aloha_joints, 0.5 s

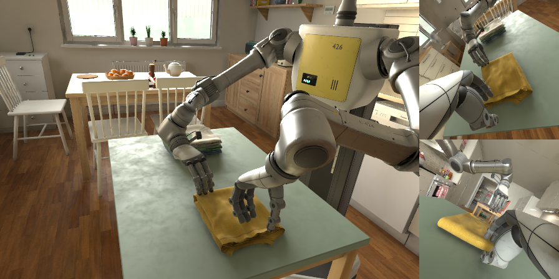R joints 48 31 -48 81 109 -45 -52, 660 23 31, -4 53 -85, 22 83 51, 29, tips 15 28 134, 25 73 135, 6 73 135, -11 74 131. L joints 51 44 -32 83 84 -89 -50, 689 265 102, -2 15 -99, -6 99 15, 40, tips 14 -23 134, 25 -79 135, 7 -78 135, -11 -79 132. Torso joints 695. Camera 1066 560 489, -56 -72 -41, -80 59 5
[0.886, 0.766, -0.558, 1.446, 1.473, -1.559, -0.869, 0.38, 0.014, -0.023, 0.134, 0.025, -0.079, 0.135, 0.007, -0.078, 0.135, -0.011, -0.079, 0.132, 0.830, 0.540, -0.830, 1.406, 1.909, -0.782, -0.903, 0.28, 0.015, 0.028, 0.134, 0.025, 0.073, 0.135, 0.006, 0.073, 0.135, -0.011, 0.074, 0.131, 0.695]

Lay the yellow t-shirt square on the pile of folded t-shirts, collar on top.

[0.794, 0.808, -0.489, 1.582, 1.446, -1.477, -0.609, 0.38, 0.014, -0.022, 0.134, 0.025, -0.079, 0.135, 0.007, -0.079, 0.135, -0.011, -0.079, 0.132, 0.818, 0.521, -0.814, 1.383, 1.920, -0.785, -0.941, 0.28, 0.015, 0.028, 0.134, 0.025, 0.073, 0.135, 0.006, 0.074, 0.135, -0.011, 0.074, 0.131, 0.695]
